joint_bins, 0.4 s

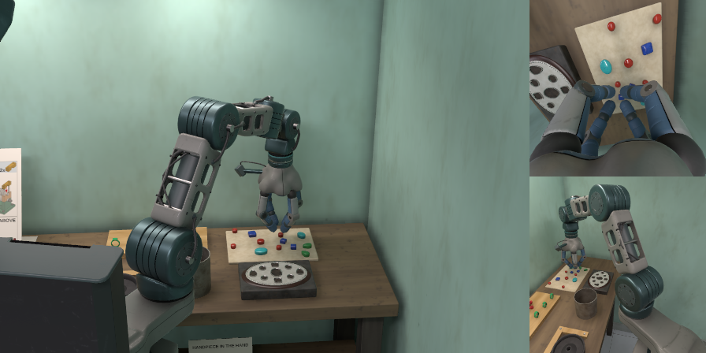R joints 24 0 28 87 0 66 21, 605 -244 82, 0 0 -100, 71 -71 0, 19, tips 0 -19 157, 19 0 157, 0 19 157, -19 0 158. Torso joints 502. Base. Camera -1012 -436 951, 90 13 -42, 14 -99 1

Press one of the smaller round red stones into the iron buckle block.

128 127 126 131 128 127 125 47 128 121 128 135 128 128 128 136 128 121 128 128 128 128 128 128
